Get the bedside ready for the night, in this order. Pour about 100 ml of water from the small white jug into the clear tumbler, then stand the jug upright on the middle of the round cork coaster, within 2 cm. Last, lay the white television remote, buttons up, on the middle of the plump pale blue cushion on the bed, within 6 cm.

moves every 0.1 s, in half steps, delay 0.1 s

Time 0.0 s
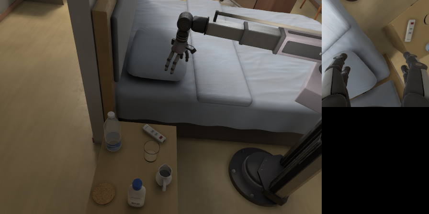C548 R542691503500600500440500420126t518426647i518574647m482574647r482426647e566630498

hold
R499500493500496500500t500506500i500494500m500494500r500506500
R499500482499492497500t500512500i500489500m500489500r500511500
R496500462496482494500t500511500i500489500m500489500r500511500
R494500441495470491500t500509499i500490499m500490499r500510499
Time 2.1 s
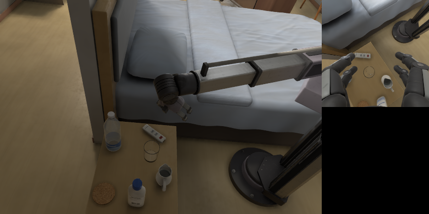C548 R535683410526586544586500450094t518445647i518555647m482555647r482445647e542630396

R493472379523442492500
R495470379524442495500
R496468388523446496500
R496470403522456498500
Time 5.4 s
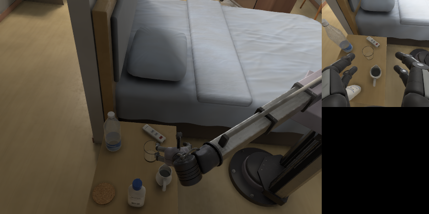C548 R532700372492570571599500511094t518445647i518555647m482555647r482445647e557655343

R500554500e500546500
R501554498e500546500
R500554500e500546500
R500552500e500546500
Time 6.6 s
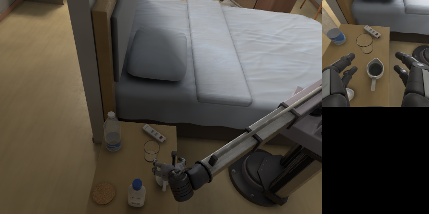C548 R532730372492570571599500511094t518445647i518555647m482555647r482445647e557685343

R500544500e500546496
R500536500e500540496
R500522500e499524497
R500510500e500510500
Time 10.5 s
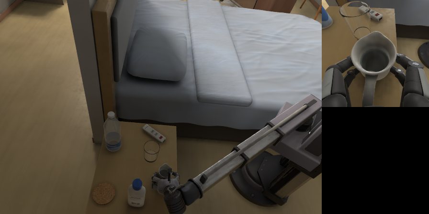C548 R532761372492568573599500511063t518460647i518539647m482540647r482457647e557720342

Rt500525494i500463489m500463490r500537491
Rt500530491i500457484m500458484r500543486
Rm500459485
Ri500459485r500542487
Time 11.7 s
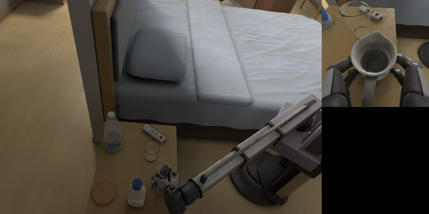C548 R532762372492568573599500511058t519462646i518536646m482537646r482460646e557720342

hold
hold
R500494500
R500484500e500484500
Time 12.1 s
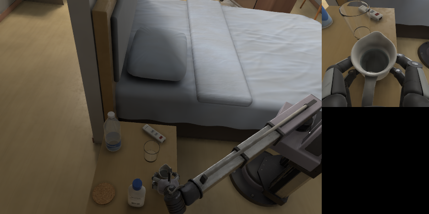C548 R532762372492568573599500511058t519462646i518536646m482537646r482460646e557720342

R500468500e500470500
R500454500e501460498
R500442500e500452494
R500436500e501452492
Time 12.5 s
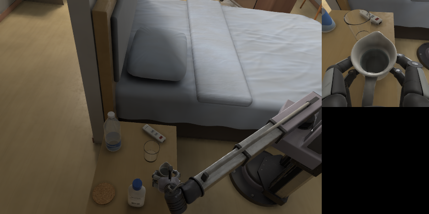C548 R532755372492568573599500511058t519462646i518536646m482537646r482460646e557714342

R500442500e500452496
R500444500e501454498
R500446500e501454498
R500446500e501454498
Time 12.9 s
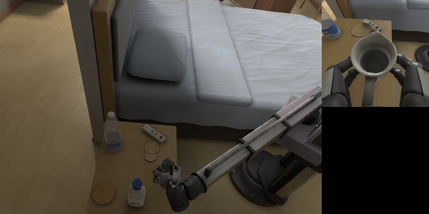C548 R532744372492567574599500511058t519462646i518536646m482537646r482460646e557704341

R500446500e501454498
R500446500e500454500
R501446498e501454498
R500450500e500454500
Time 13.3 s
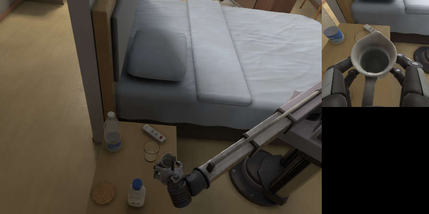C548 R532734372492567574599500511058t519462646i518536646m482537646r482460646e557694341

R500460500e500454504
R500476500e500472506
hold
hold
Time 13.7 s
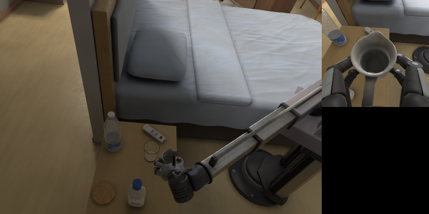C548 R532727372492568573599500511058t519462646i518536646m482537646r482460646e557685342

hold
hold
R499502502497502501500
R496506505496504500500
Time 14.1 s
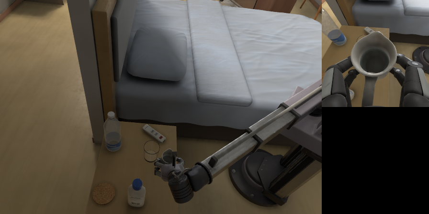C548 R532727372492568573599500511058t519462646i518536646m482537646r482460646e557686342

R492512510491506501500
R490518513487510501500
R488526519480512501500
R484530524475514503500i501459485m501459485r501541487
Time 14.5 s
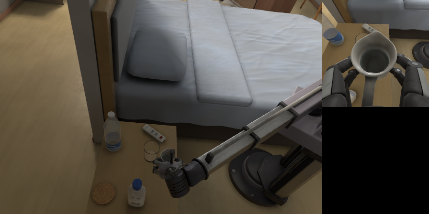C548 R530731374496573568600501505058t519462646i518536646m482537646r482460646e554686345

R480534528470516505500i501459485m501459485r501541487
R478536528467516506500i501459485m501459485r501541487
R473536524467514506500i501459485m501459485r501541487
R472532516467514506500i501459485m501459485r501541487
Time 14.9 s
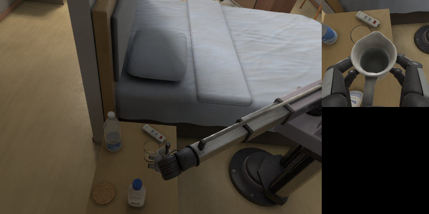C548 R526738379500586551600504494058t519462646i518536646m482537646r482460646e549685358

R467528512467516508500i501459485m501459485r501541487
R462524508468516509500i501459485m501459485r501541487
R457520506470518509500i501459485m501459485r501541487
R453514504472522510500i501459485m501459485r502541487
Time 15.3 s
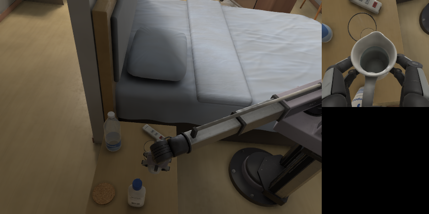C548 R519744381499595530598507481058t519462646i518536646m482537646r482460646e543685372

R449510507477526510500i502459485m502459485r502541487
R447506513479528509500i502459485m502459485r502541487
R451506519484530508500t499531491i500457484m500456484r500544485
R458504524488528508500
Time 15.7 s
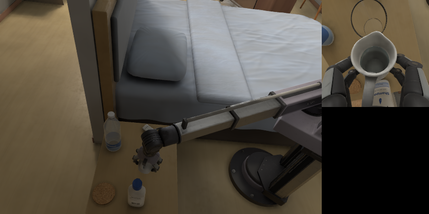C548 R508746382497599514592508462058t519462646i518536646m482537646r482460646e534685382

R467502523491524507500
R475500518494518504500
R485500515497512503500
R492500510499508502500
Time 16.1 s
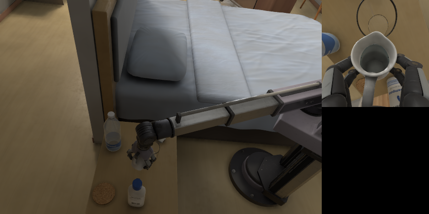C548 R502747386495599509585509447058t519462646i518536646m482537646r482460646e529685389

R496498505499504502500
hold
hold
hold
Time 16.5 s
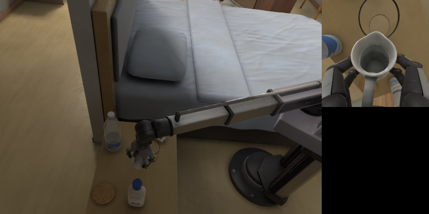C548 R501746387495599509583509445058t519462646i518536646m482537646r482460646e528685391

hold
hold
hold
hold
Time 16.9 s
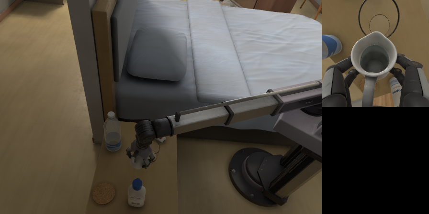C548 R501747387494599509583509445058t519462646i518536646m482537646r482460646e528685391

hold
hold
R502500501493500506500
R501500503485500509500
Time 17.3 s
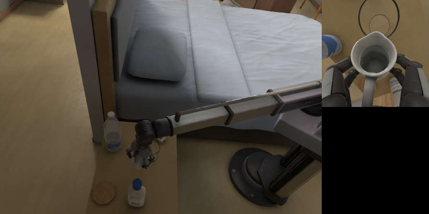C548 R501747387494599509583510445058t519462646i518536646m482537646r482460646e528685391

R502498505482500512500
R502498505484500513500
R503496503487502512500
R503496503487500510500
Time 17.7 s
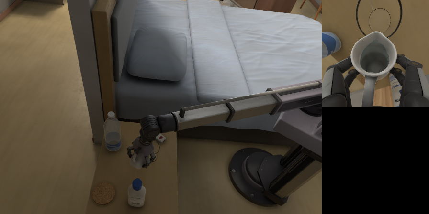C548 R501746387486599497582510444058t519462646i518536646m482537646r482460646e533685397

R503494503490500509500
R503494503490500509500
R503494503491500507500
R503494503491500507500
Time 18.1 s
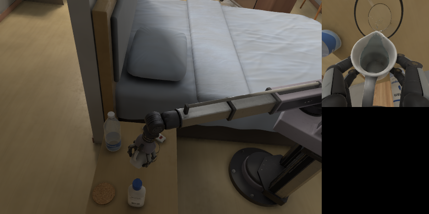C548 R501745388480597490581511443058t519462646i518536646m482537646r482460646e537685402

R503492503491500507500
R503492503490500509500
R504492506490500509500
R505492504490500509500
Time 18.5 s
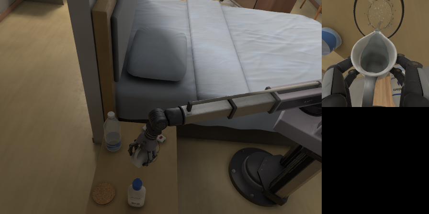C548 R502744388474595483581511442058t519462646i518536646m482537646r482460646e541685406

R503490503491500507500
R503490503491500507500
R503490503491500507500
R505490504490500509500
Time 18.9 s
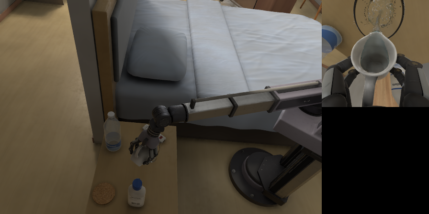C548 R502742389469592477580512442058t519462646i518536646m482537646r482460646e544685410

R503490503490500509500
R503490503490500509500
R503490503491500507500
R503488503491500507500
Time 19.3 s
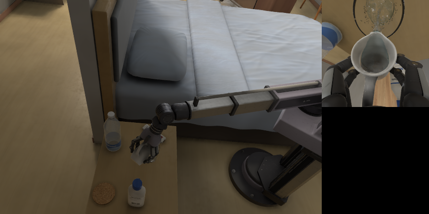C548 R502740389464588470580512441058t519462646i518536646m482537646r482460646e548685414

R503486503491500507500
R503486503493500508500
R503492503493500506500
hold
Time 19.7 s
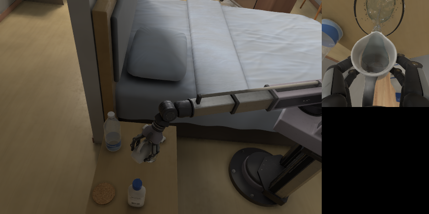C548 R503737390460585465579513440058t519462646i518536646m482537646r482460646e551685418

R500500500
hold
hold
R500500500503500499500
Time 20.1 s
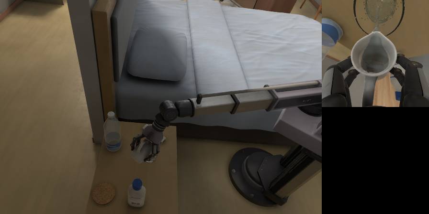C548 R503737390459584464579513440058t519462646i518536646m482537646r482460646e552686418

R499510497509500493500
R496518494516500487500
R492528493523500481500
R494528493525500480500
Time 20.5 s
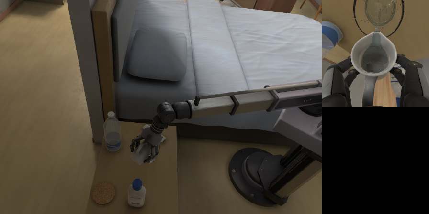C548 R502740389465589471580512441058t519462646i518536646m482537646r482460646e549685415

R493524491528500479500
R493520491528500479500
R493516491526500478500
R496510494520500482500
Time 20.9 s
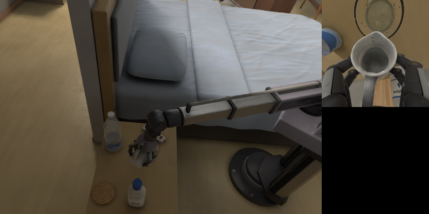C548 R501745388479597489581511443058t519462646i518536646m482537646r482460646e540685404

R497504497511500489500
hold
hold
hold
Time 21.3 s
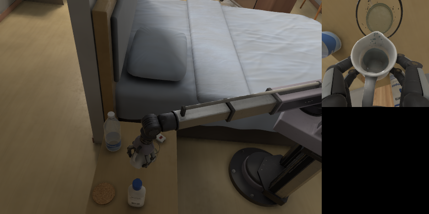C548 R501746388485599496582510444058t519462646i518536646m482537646r482460646e534685398

hold
hold
hold
hold
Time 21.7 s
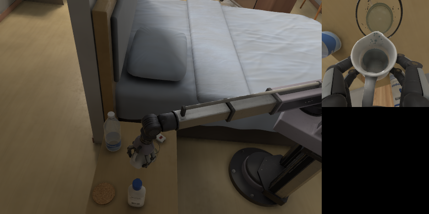C548 R501746388485599496582510444058t519462646i518536646m482537646r482460646e534685398

hold
hold
hold
hold
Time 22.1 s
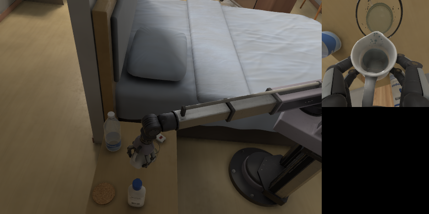C548 R501746388485599496582510444058t519462646i518536646m482537646r482460646e534685398

hold
hold
hold
hold
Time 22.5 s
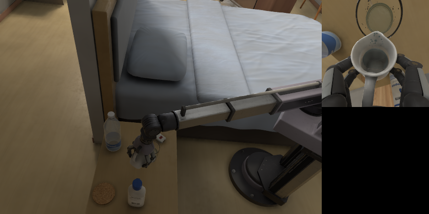C548 R501746388485599496582510444058t519462646i518536646m482537646r482460646e534685398

hold
hold
hold
hold
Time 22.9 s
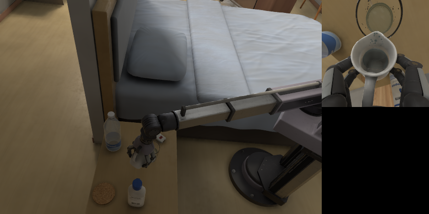C548 R501746388485599496582510444058t519462646i518536646m482537646r482460646e534685398

hold
hold
hold
hold
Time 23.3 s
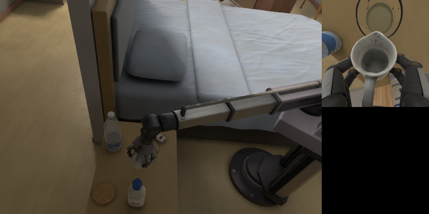C548 R501746388485599496582510444058t519462646i518536646m482537646r482460646e534685398

hold
hold
hold
hold
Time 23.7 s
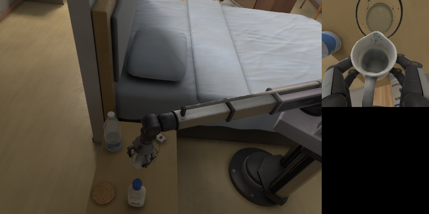C548 R501746388485599496582510444058t519462646i518536646m482537646r482460646e534685398

hold
hold
R501500498502504501500
R501502498503508499500
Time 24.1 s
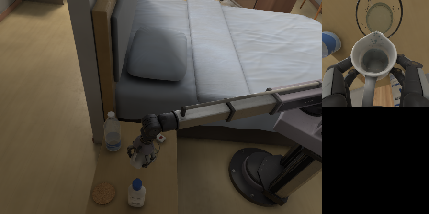C548 R501746388485599496582510444058t519462646i518536646m482537646r482460646e534685398

R499502497503516497500
R497502497504522495500
R497500492507530494500
R495500491507534492500
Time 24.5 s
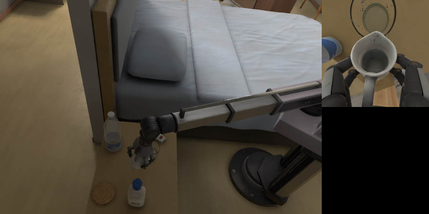C548 R501747387487599500574510434058t519462646i518536646m482537646r482460646e533686396

R494500493506536490500
R492500493506538490500
R493500491506538490500
R492500488506538490500
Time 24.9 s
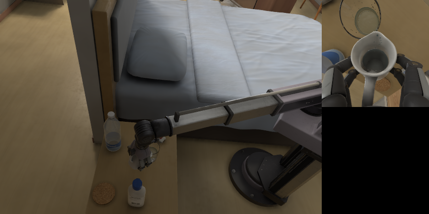C548 R500747386495600508555509417058t519462646i518536646m482537646r482460646e527685390

R490498487505538489500
R490498487502538490500
R487498488502538490500
R487498488503538488500
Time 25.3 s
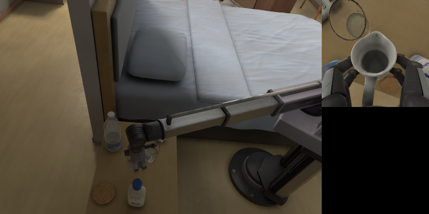C548 R498746383505599510531508405058t519462646i518536646m482537646r482460646e519685386

R486498488501538487500
R486498488500538489500
R486496488500536489500
R484496487498538488500
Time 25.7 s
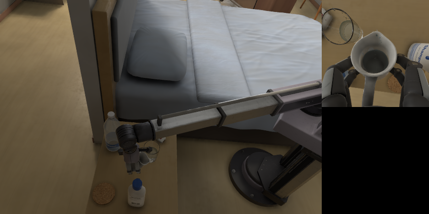C548 R495746381516598509505508400058t519462646i518536646m482537646r482460646e510685384

R483494489498538488500
R483496489498538488500
R481494488496538490500
R480494490496538490500
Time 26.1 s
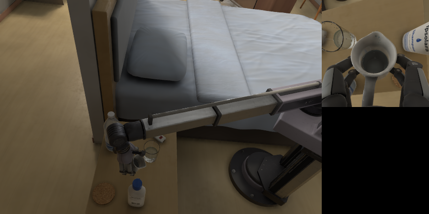C548 R492745378525597502479507403058t519462646i518536646m482537646r482460646e501685385

R482492491496536490500
R481494488493538491500
R481492488493538491500
R481492488493538491500
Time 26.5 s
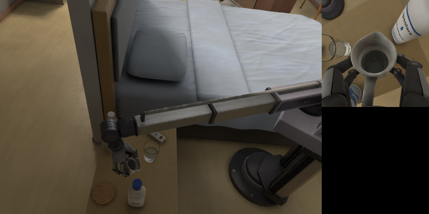C548 R488744375531595490454506411058t519462646i518536646m482537646r482460646e494685388

R479492487493538491500
R479490489492538493500
R479490489492538494500
R479490487490538494500
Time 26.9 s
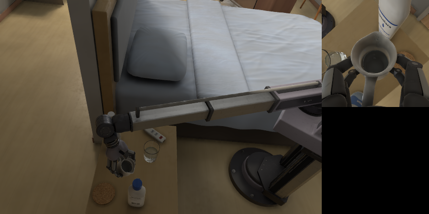C548 R484742372533592477432505427058t519462646i518536646m482537646r482460646e489685393

R479490487490538494500
R479490489490536494500
R481488488489538495500
R479488487488538497500
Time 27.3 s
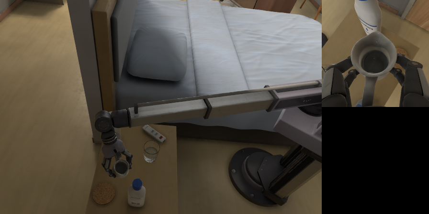C548 R479740369528588462415504448058t519462646i518536646m482537646r482460646e487685399

R480488485490538498500
R480488485488538497500
R480486485488538497500
R480486485487538499500
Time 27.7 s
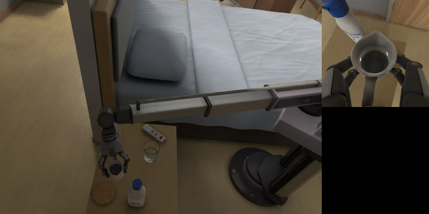C548 R475737366517584449404503473058t519462646i518536646m482537646r482460646e488685403

R478486485489538500500
R481486484488538502500
R482486482488536502500
R480484479488538502500
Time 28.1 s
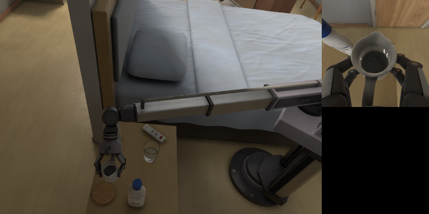C548 R470734362502579439400502499058t519462646i518536646m482537646r482460646e492685405

R480484479488538504500
R481482477488538504500
R482482475487538505500
R480484475489536506500
